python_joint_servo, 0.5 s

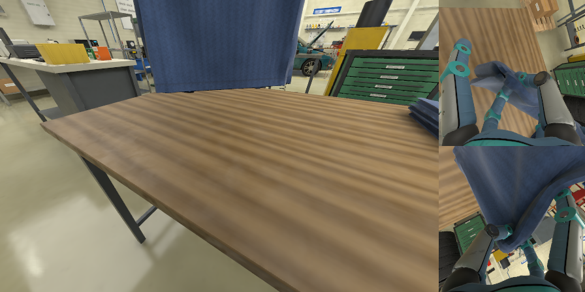R joints 120 52 -69 102 82 -92 77, 498 -104 423, 71 0 -70, 70 1 71, 4, tips 0 -1 121, 76 0 122, 0 16 123, -75 0 122. L joints 135 54 -90 103 -88 78 78, 496 104 420, 70 0 -71, 71 0 70, 4, tips 0 14 123, 75 0 122, 0 -3 120, -83 0 119. Torso joints 402. Base. Head 0 34. Camera 165 0 192, 82 0 -57, 0 -100 0
right.servo_j([2.097, 0.905, -1.212, 1.786, 1.430, -1.603, 1.336])
right.gripper.move(0.004)
right.move_thumb(0.000, -0.001, 0.121)
right.move_index(0.076, 0.000, 0.122)
right.move_middle(0.000, 0.016, 0.123)
right.move_ring(-0.075, 0.000, 0.122)
left.servo_j([2.355, 0.945, -1.572, 1.790, -1.539, 1.360, 1.362])
left.gripper.move(0.004)
left.move_thumb(0.000, 0.014, 0.123)
left.move_index(0.075, 0.000, 0.122)
left.move_middle(0.000, -0.003, 0.120)
left.move_ring(-0.083, 0.000, 0.119)
torso.move(0.402)
base.move(0.000, 0.000, 0.000)
head.move(0.001, 0.601)

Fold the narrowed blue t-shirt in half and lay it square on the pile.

right.servo_j([2.096, 0.908, -1.212, 1.786, 1.430, -1.602, 1.334])
right.gripper.move(0.000)
right.move_thumb(0.000, 0.019, 0.105)
right.move_index(0.076, 0.000, 0.121)
right.move_middle(0.000, -0.017, 0.099)
left.servo_j([2.355, 0.940, -1.572, 1.788, -1.540, 1.361, 1.363])
left.gripper.move(0.000)
left.move_thumb(0.000, -0.009, 0.107)
left.move_middle(0.000, 0.024, 0.097)
left.move_ring(-0.085, 0.000, 0.117)
base.move(-0.001, 0.007, -0.160)
